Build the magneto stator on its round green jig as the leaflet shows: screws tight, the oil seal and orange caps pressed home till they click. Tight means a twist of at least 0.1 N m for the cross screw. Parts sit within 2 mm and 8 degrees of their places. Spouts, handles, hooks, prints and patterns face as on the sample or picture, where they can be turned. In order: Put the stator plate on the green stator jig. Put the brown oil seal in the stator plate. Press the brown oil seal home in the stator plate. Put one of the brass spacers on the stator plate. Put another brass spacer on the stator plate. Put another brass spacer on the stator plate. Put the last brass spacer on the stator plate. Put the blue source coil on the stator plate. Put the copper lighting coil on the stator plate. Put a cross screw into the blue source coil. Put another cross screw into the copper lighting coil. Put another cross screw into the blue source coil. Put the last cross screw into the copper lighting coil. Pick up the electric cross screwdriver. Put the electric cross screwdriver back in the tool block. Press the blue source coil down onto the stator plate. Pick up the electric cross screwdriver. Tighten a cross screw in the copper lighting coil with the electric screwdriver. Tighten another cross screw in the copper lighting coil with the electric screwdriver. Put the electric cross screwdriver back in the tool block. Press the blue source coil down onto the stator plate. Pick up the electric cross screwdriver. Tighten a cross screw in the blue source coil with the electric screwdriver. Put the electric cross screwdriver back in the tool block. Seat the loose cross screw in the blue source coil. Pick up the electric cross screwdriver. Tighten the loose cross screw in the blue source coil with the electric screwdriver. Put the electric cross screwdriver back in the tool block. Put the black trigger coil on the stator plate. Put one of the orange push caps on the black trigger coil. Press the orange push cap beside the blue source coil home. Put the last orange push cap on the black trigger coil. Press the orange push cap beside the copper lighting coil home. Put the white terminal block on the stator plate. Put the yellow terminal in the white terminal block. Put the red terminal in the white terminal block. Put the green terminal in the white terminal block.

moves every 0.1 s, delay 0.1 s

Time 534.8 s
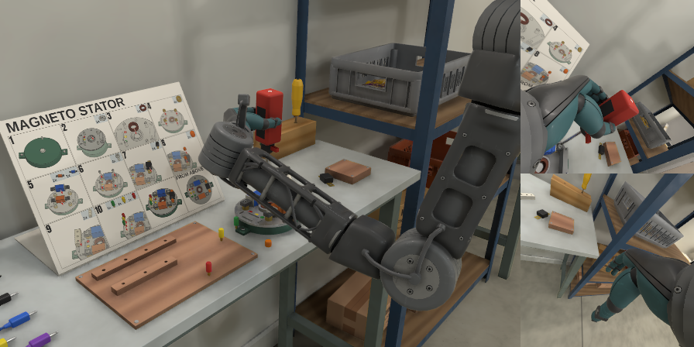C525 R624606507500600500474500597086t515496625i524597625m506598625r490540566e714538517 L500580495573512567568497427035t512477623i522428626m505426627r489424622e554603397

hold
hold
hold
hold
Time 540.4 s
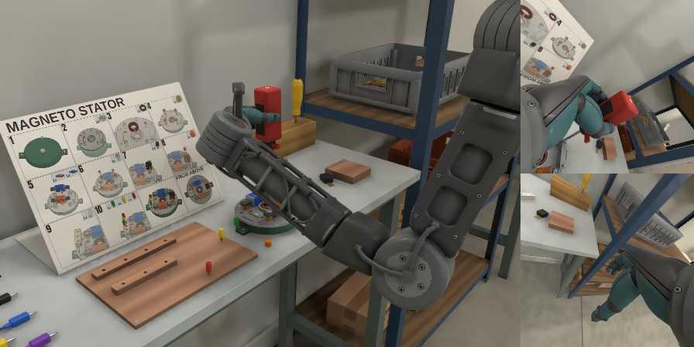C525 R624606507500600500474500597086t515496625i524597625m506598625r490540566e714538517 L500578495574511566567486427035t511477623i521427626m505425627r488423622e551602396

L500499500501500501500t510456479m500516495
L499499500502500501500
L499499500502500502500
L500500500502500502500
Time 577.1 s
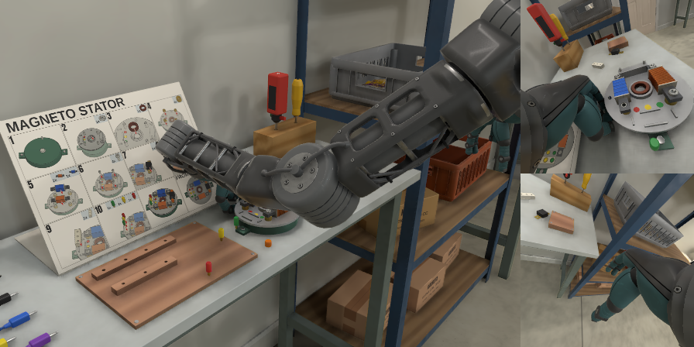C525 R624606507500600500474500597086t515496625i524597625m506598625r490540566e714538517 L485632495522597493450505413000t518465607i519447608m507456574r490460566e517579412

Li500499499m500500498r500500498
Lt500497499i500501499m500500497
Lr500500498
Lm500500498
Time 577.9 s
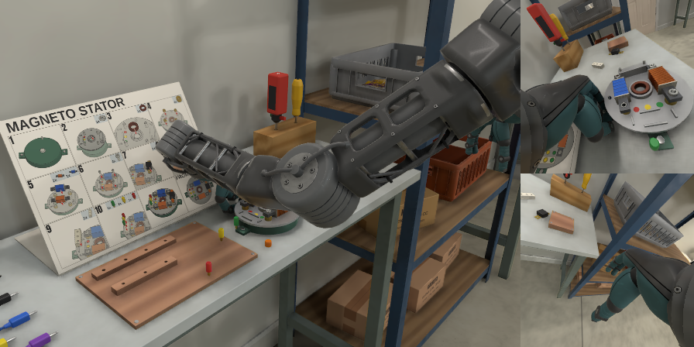C525 R624606507500600500474500597086t515496625i524597625m506598625r490540566e714538517 L485632495522597493450505413000t517464606i519447607m507456571r490459563e517579412

hold
hold
hold
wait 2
L500500501
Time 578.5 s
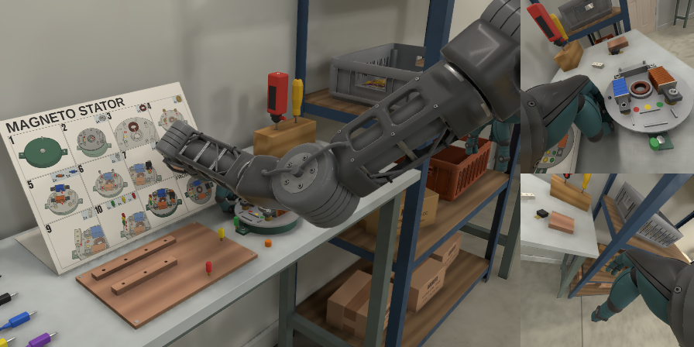C525 R624606507500600500474500597086t515496625i524597625m506598625r490540566e714538517 L485632495522597493450505413000t517464606i519447607m507456571r490459562e517579412

L499499501
L498499502
L498499502
L499498504
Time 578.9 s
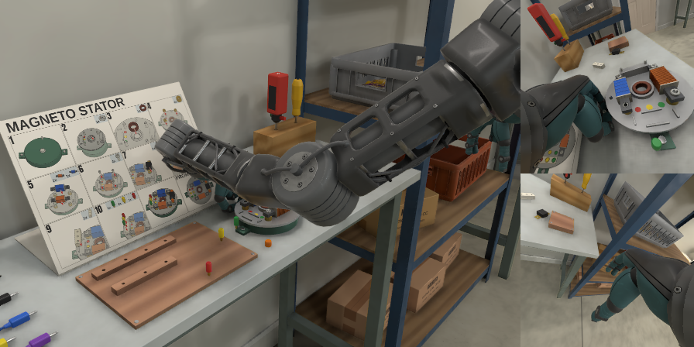C525 R624606507500600500474500597086t515496625i524597625m506598625r490540566e714538517 L484632495522597493450505413000t517464606i519447607m507456571r490459562e517579413

L499497504
L500497505
L502497505
L502497504
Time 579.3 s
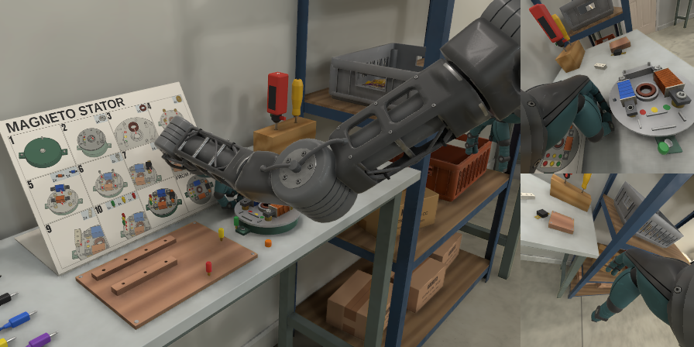C525 R624606507500600500474500597086t515496625i524597625m506598625r490540566e714538517 L484631497522597493450505413000t517464606i519447607m507456571r490459562e517578414

L501498502
hold
hold
hold
L501492501500498500500
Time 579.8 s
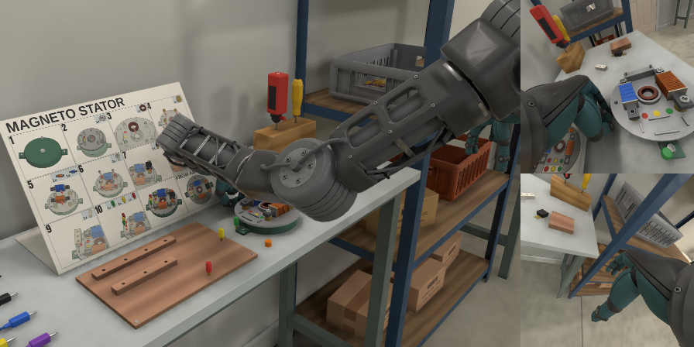C525 R624606507500600500474500597086t515496625i524597625m506598625r490540566e714538517 L485630498522597493450505413000t517464606i519447607m507456571r490459562e517578415

L501484503500496500500
L501482507500491500500
L503487512500485500500
L505493515500482500500e503505488
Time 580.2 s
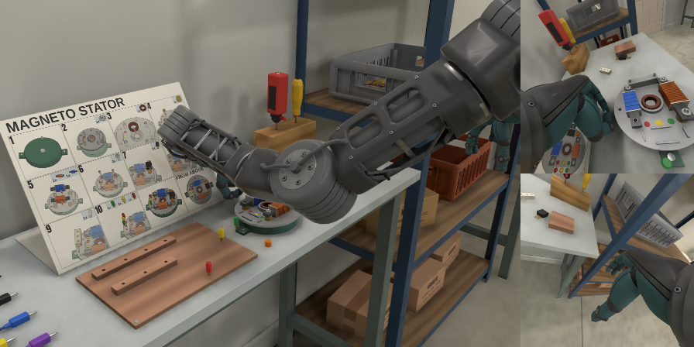C525 R624606507500600500474500597086t515496625i524597625m506598625r490540566e714538517 L485624500522597495459505409000t517464606i519447607m507456571r490459562e517579412

L505498515500481500500
L503499515500481501500
L504500516500481501500
L504501516500481501500
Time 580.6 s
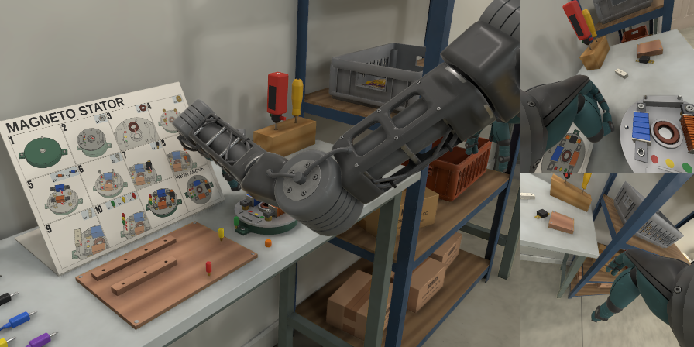C525 R624606507500600500474500597086t515496625i524597625m506598625r490540566e714538517 L487623507522598501486504401000t517464606i519447607m507456571r490459562e519581408

L504501516500481500500
L504504515500481500500
L505508515500482501500
L504512512500485501500
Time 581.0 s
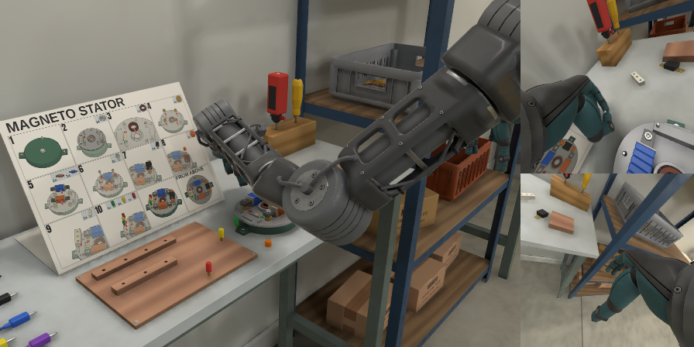C525 R624606507500600500474500597086t515496625i524597625m506598625r490540566e714538517 L488625513521598507514504401000t517464606i519447607m507456571r490459562e522585407

L503515509501489500500
L501516505501494500500
L501515502
L500509500500499501500
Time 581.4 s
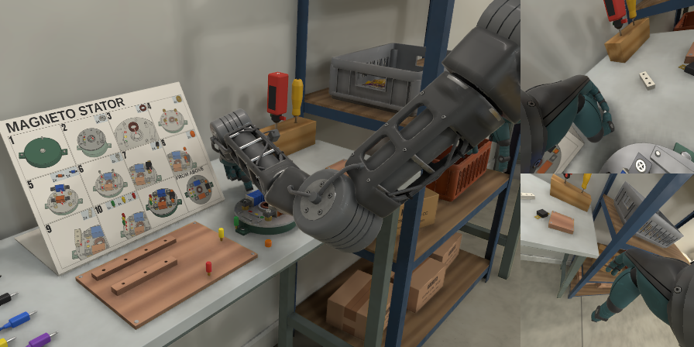C525 R624606507500600500474500597086t515496625i524597625m506598625r490540566e714538517 L490631517520598510527504404000t517464606i519447607m507456571r490459562e525588408

hold
hold
hold
L501499501498500506500
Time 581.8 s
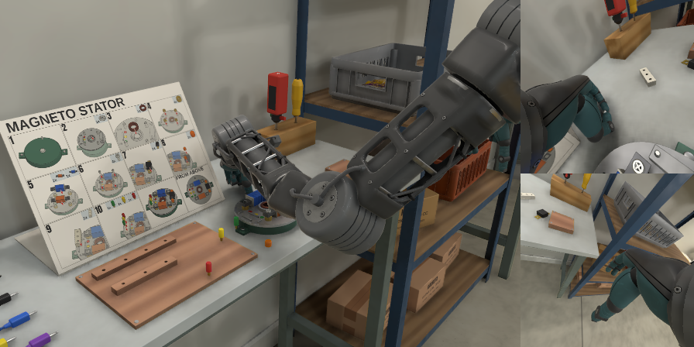C525 R624606507500600500474500597086t515496625i524597625m506598625r490540566e714538517 L489632517519598510528505404000t517464606i519447607m507456571r490459562e526588408

L502499501496500512500
L503500501496500514500
L503500501496500515500
L503499501496500515500
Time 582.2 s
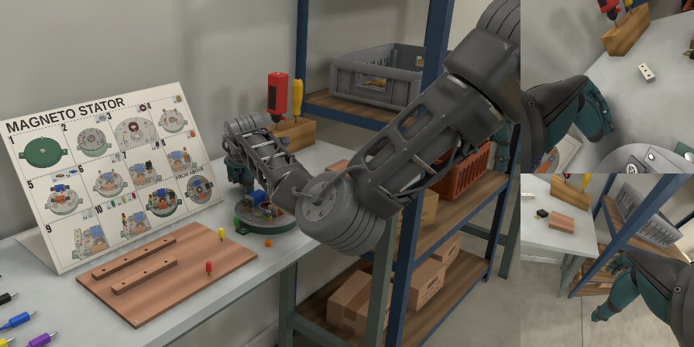C525 R624606507500600500474500597086t515496625i524597625m506598625r490540566e714538517 L490632517503600505527504404000t517464606i519447607m507456571r490459562e526588407

L503499501496500515500
L503499501496500515500
L503500501496500515500
L503500501496500514500
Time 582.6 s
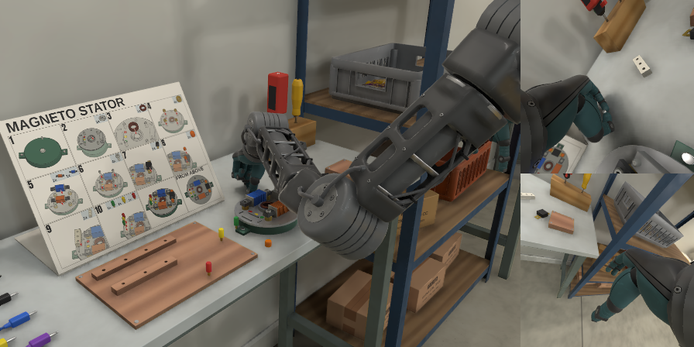C525 R624606507500600500474500597086t515496625i524597625m506598625r490540566e714538517 L490632517480598499526504404000t517464606i519447607m507456571r490459562e527589407

L503500501496500513500
L503500501496500513500
L503501501496500514500
L503501501497500513500
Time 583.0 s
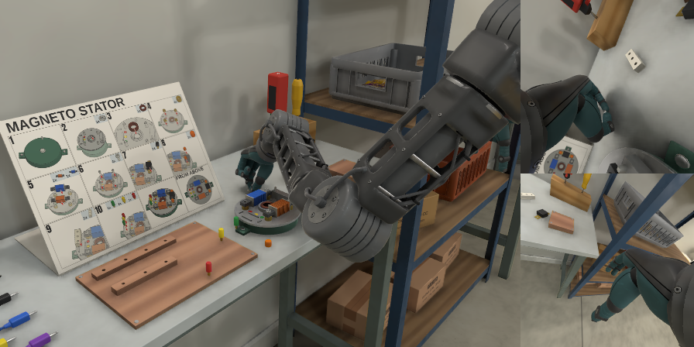C525 R624606507500600500474500597086t515496625i524597625m506598625r490540566e714538517 L490632517461592493526504403000t517464606i519447607m507456571r490459562e529590408

L502501501497500512500
L502501500497500511500
L502501501497500510500
L502501501498500507500
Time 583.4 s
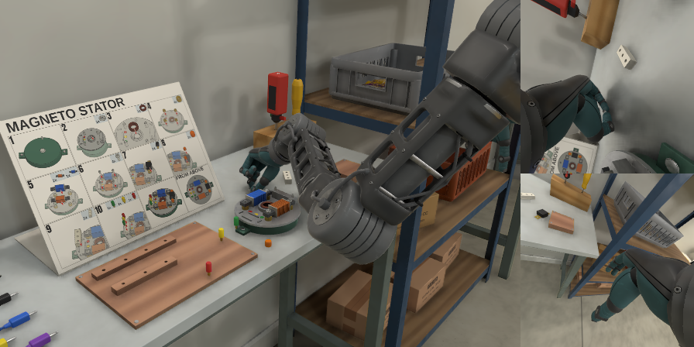C525 R624606507500600500474500597086t515496625i524597625m506598625r490540566e714538517 L491632517446583489525504403000t517464606i519447607m507456571r490459562e531592409

L500500500
hold
hold
hold
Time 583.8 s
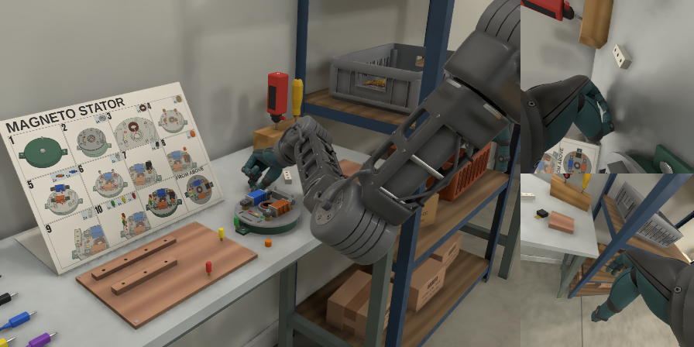C525 R624606507500600500474500597086t515496625i524597625m506598625r490540566e714538517 L491632517442581488525504403000t517464606i519447607m507456571r490459562e531592409

hold
hold
Lt501500500i500501500
Lt500502500i500498500
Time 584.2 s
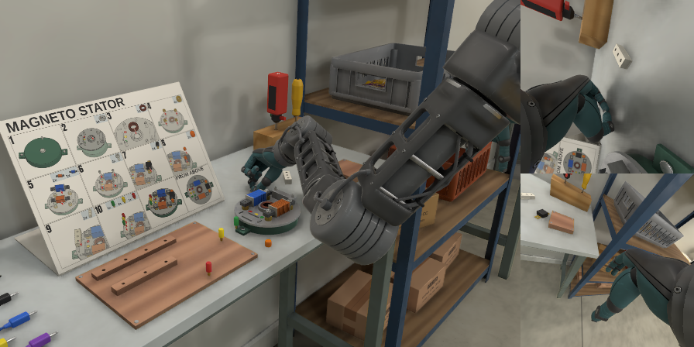C525 R624606507500600500474500597086t515496625i524597625m506598625r490540566e714538517 L491632517442581488525504403000t517464606i519447607m507456571r490459562e531592409

Lt500505500i500495500
Lt499509502i498488500m500500501r500500501
Lt500506501m500500502r500501502
Lt500502500i499494500m500500503r500501503
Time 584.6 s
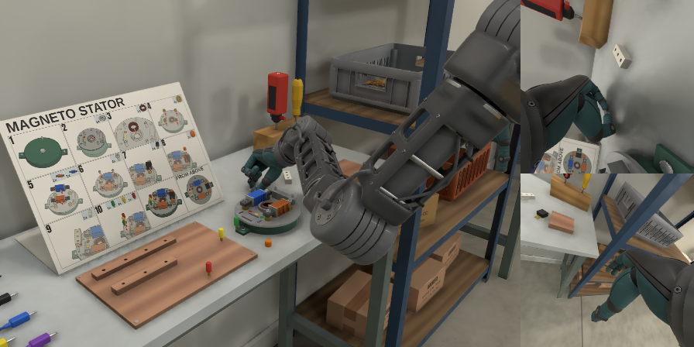C525 R624606507500600500474500597086t515496625i524597625m506598625r490540566e714538517 L491632517442581488525504403008t517471607i518439608m507456571r490459563e531592409

hold
hold
Lr500500501
hold
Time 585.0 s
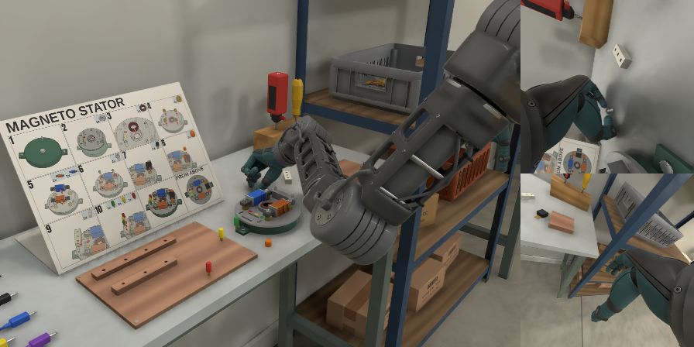C525 R624606507500600500474500597086t515496625i524597625m506598625r490540566e714538517 L491632517442581488525504403010t517471606i518436608m507456574r490460565e531592409

hold
hold
hold
hold
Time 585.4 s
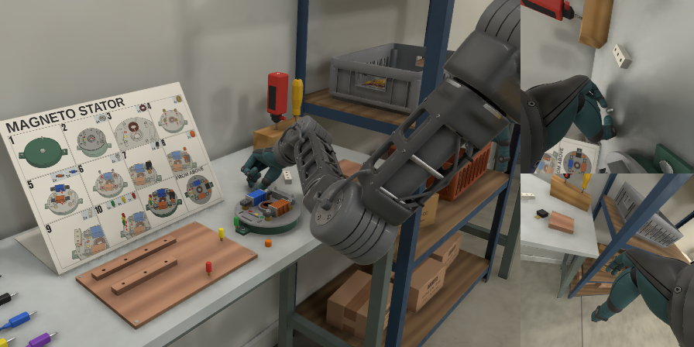C525 R624606507500600500474500597086t515496625i524597625m506598625r490540566e714538517 L491632517442581488525504403010t517471606i518436608m507456574r490460566e531592409

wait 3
L500493500500502498500
L500486500500504495500
L499487500499507491500
L499494500499510487500
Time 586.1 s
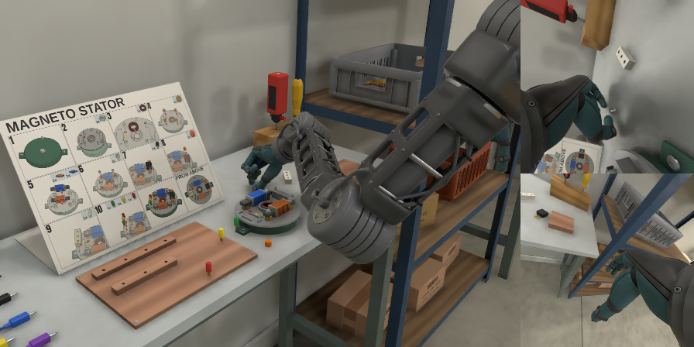C525 R624606507500600500474500597086t515496625i524597625m506598625r490540566e714538517 L491629517446584490521502402010t517471606i518436608m507456574r490460566e528590408

L499497500499511486500
L499498500499511486500
L499499501499511485500
L499499501500512485500
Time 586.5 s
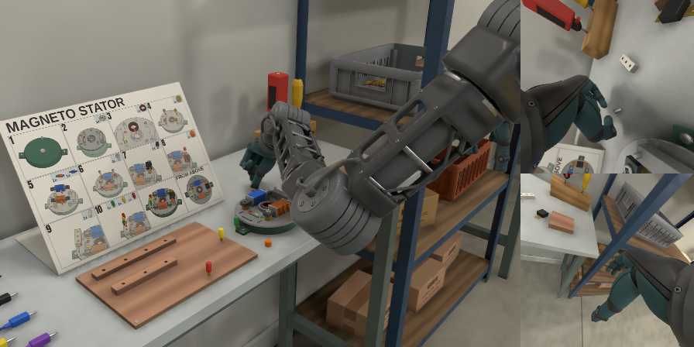C525 R624606507500600500474500597086t515496625i524597625m506598625r490540566e714538517 L491628518462593496505498400010t517471606i518436608m507456574r490460566e522584407

L498499501500511485500
L499500501499511486500
L500500501499511486500
L499501501499511486500
